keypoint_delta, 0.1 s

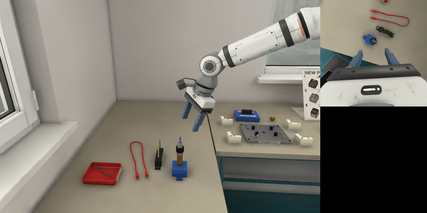R 102 367 739, -27 95 13, -39 -23 89, 66. Camera 603, -1 38 92, 100 2 0

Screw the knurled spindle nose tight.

R528497486487503521460476507
